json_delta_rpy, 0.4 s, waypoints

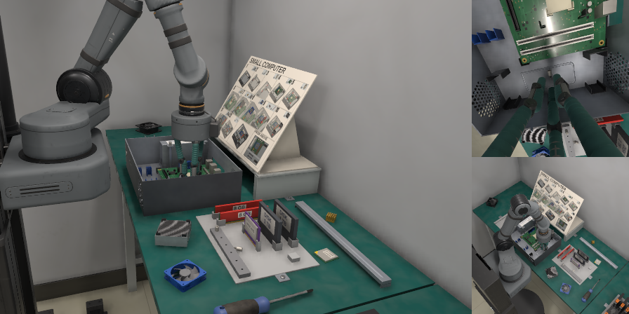R 368 48 49, 1 0 -100, 87 50 1, 19. Base. Camera 102 -867 491, 37 86 -35, 93 -37 5

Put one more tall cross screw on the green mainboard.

{"arm": {"position": {"x": 0.8, "y": 3.4, "z": 6.8}, "rotation": {"roll": 0.4, "pitch": 0.5, "yaw": -2.0}}, "base": {"forward": 0.0, "left": 0.6, "turn_left": 0.0}}
